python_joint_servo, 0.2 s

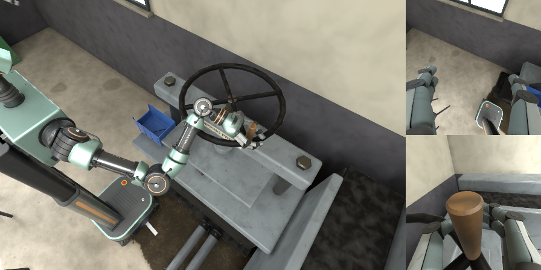R joints 34 59 94 -9 -93 143, 503 -738 566, 22 -93 -30, -97 -23 0, 16, tips 0 -16 144, 12 16 146, -12 17 146. L joints 52 126 113 -67 97 -54, 303 483 742, 56 29 -77, 41 -91 -4, 126, tips 0 75 145, 12 -74 147, -12 -74 147. Torso joints 892. Camera 65 -825 1247, 41 33 -85, 62 -78 0
right.servo_j([0.594, 1.037, 1.645, -0.153, -1.630, 2.498])
right.gripper.move(0.016)
right.move_thumb(0.000, -0.016, 0.144)
right.move_index(0.012, 0.016, 0.146)
right.move_middle(-0.012, 0.017, 0.146)
left.servo_j([0.913, 2.199, 1.980, -1.168, 1.693, -0.950])
left.gripper.move(0.126)
left.move_thumb(0.000, 0.075, 0.145)
left.move_index(0.012, -0.074, 0.147)
left.move_middle(-0.012, -0.074, 0.147)
torso.move(0.892)

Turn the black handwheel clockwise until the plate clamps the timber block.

right.servo_j([0.470, 1.028, 1.832, -0.312, -1.772, 2.563])
right.gripper.move(0.003)
right.move_thumb(0.000, -0.006, 0.141)
right.move_index(0.012, 0.007, 0.144)
right.move_middle(-0.012, 0.009, 0.144)
left.servo_j([0.925, 2.191, 1.981, -1.172, 1.705, -0.950])
